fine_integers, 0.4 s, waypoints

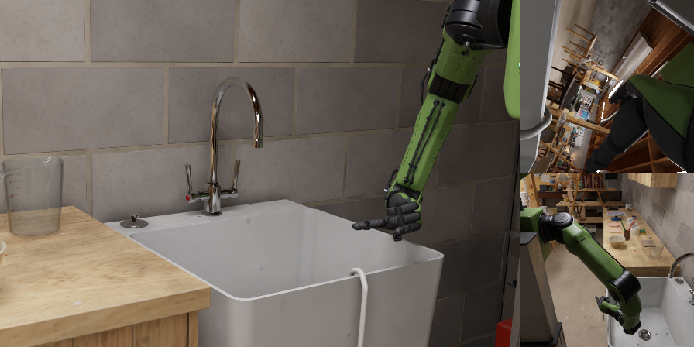R 102 -340 954, 99 6 -9, -5 99 16, 70, tips 15 -12 123, 15 101 125, 6 44 74, -10 40 66. Camera 1123 668 1341, -57 -80 -20, -82 58 4
10152,-34038,95390,813,16603,1707,6951,1478,-1221,12293,1540,10097,12522,617,4362,7415,-1015,4009,6567

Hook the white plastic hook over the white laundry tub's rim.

done
